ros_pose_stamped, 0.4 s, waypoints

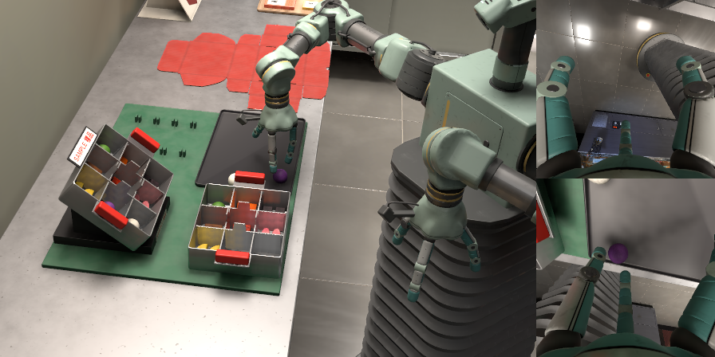R 267 -438 82, -4 12 -99, -85 -52 -2, 98, tips 0 -42 158, 97 56 128, -16 8 155. L 418 233 311, 0 0 -100, 0 -100 0, 142, tips 0 82 147, 71 -41 147, -71 -41 147. Base. Camera 1261 944 1259, -46 -66 -59, -84 54 4
right_pose: {position: {x: 0.2672, y: -0.4383, z: 0.0821}, orientation: {x: -0.870, y: 0.489, z: 0.048, w: 0.040}}
right_gripper: {position: 0.0981}
right_thumb: {thumb_x: 0.0000, thumb_y: -0.0419, thumb_z: 0.1578}
right_index: {index_x: 0.0966, index_y: 0.0556, index_z: 0.1276}
right_middle: {middle_x: -0.0157, middle_y: 0.0083, middle_z: 0.1553}
left_pose: {position: {x: 0.4184, y: 0.2333, z: 0.3106}, orientation: {x: -1.000, y: -0.001, z: 0.001, w: 0.001}}
left_gripper: {position: 0.1421}
left_thumb: {thumb_x: 0.0000, thumb_y: 0.0820, thumb_z: 0.1466}
left_index: {index_x: 0.0711, index_y: -0.0410, index_z: 0.1465}
left_middle: {middle_x: -0.0711, middle_y: -0.0410, middle_z: 0.1465}
base: {forward: 0.0000, left: 0.0000, turn_left: 0.000}

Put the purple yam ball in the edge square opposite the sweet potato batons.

right_pose: {position: {x: 0.2672, y: -0.4393, z: 0.0482}, orientation: {x: -0.870, y: 0.489, z: 0.048, w: 0.040}}
right_gripper: {position: 0.1001}
right_thumb: {thumb_x: 0.0000, thumb_y: -0.0466, thumb_z: 0.1578}
right_index: {index_x: 0.0974, index_y: 0.0559, index_z: 0.1268}
right_middle: {middle_x: -0.0150, middle_y: 0.0082, middle_z: 0.1554}
left_pose: {position: {x: 0.4185, y: 0.2333, z: 0.3106}, orientation: {x: -1.000, y: -0.001, z: 0.001, w: 0.001}}
